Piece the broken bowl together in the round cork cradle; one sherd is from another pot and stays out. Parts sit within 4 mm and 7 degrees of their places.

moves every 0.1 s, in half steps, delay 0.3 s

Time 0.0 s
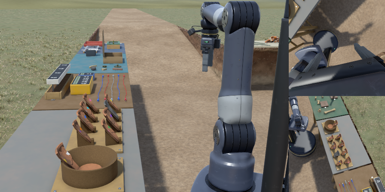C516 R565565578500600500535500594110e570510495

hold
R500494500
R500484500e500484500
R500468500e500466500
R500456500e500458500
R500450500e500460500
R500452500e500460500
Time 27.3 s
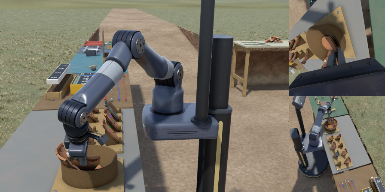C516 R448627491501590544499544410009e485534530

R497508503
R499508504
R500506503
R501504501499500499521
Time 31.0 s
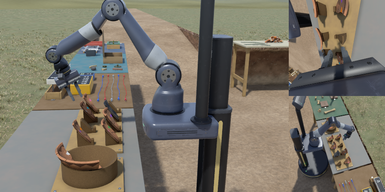C516 R419609618537592510413538468030e467506604

R484534595504520496500
R488540573503512497500
R495538544
R501530521
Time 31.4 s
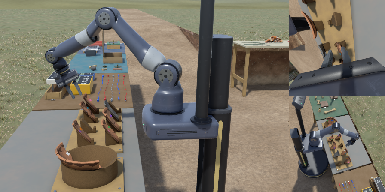C516 R414614642542590504410543489030e459517618

R503516506
R503504500500500500500
R501498499
hold
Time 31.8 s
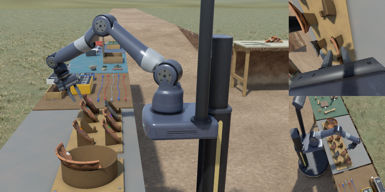C516 R413622651544590503410544492030e455525625

R503502500
R511512500501500501500
R517526500
R520530500
R520532500
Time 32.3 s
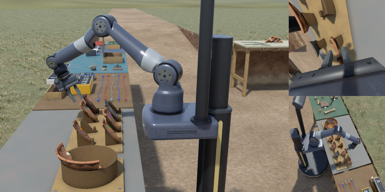C516 R413623651544590503410544492030e454525625

R516524502
R510516502
R506506500
hold
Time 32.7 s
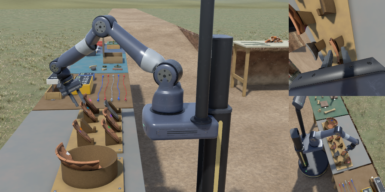C516 R416629651543590504410544493030e454526626

hold
R503500500500500500470
hold
hold
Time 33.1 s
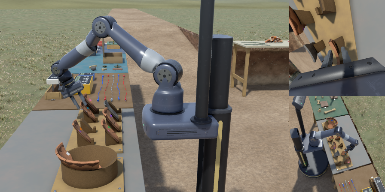C516 R417631651543590504410543493030e454527626

hold
hold
hold
hold
